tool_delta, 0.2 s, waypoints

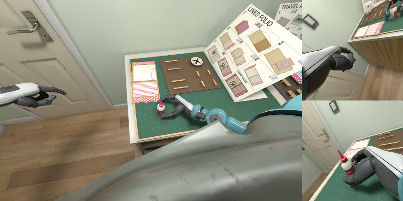R 51 478 234, -89 44 -14, -16 0 99, 54, tips 15 12 125, 21 81 125, 4 82 125. L -380 374 198, 2 100 4, -43 4 -90, 0, tips 32 -78 94, 29 -110 121, 5 -40 64. Base. Camera 532, 0 86 50, 100 0 0

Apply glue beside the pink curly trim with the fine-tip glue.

R500500500500500500499t500500500i500500500m500500500 L500499500500500499500t500500500i500500500m500500500 B500500500
